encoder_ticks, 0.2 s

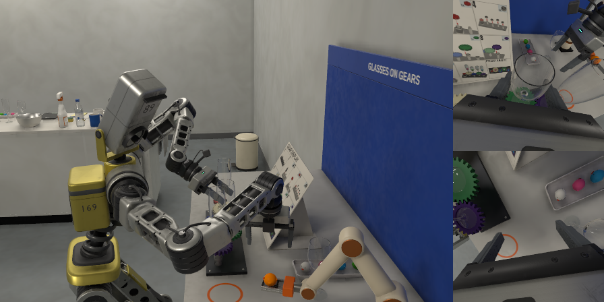R joints 83 73 -68 102 -80 93 -32, 431 -335 143, 11 23 -97, 89 -46 0, 107. L joints 123 6 -103 127 -134 65 106, 364 -128 209, 69 -53 -50, -61 -79 0, 62. Torso joints 338. Base. Camera 5 -1307 769, 28 91 -31, 95 -30 -2
2994,2877,1276,3212,1134,3110,1681,107,3443,2117,882,3490,522,2786,3249,62,338,0,0,2048

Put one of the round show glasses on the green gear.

2994,2877,1276,3212,1134,3110,1681,107,3433,2113,875,3492,508,2791,3256,59,338,0,0,2048
